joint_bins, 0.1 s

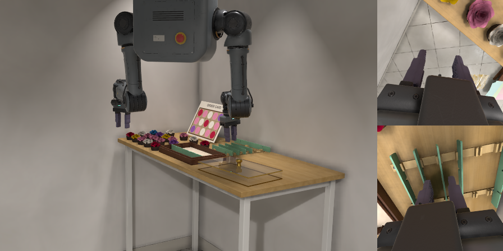R joints 1 4 -20 95 -17 -92 -16, 419 -123 845, 7 -6 -100, 80 -59 9, 30. L joints -3 -8 42 109 -20 -102 -34, 322 444 887, 0 0 -100, -20 -98 0, 50. Torso joints 553. Base. Camera -1831 -785 1299, 92 36 -16, 37 -93 1

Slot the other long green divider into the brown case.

135 129 133 120 127 132 124 81 128 128 128 128 128 128 128 137 128 128 128 128
